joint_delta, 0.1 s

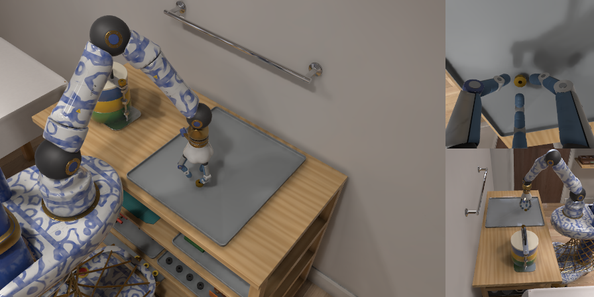R joints -6 34 -39 121 37 37 -12, 410 -175 52, 1 0 -100, 68 -73 0, 38, tips 0 -27 146, 24 14 147, -23 13 147. Torso joints 464. Base. Camera -299 -773 1121, 57 41 -71, 63 -78 5

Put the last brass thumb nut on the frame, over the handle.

R536511524495505487443499t500500500i500500500m500500500 B500500500
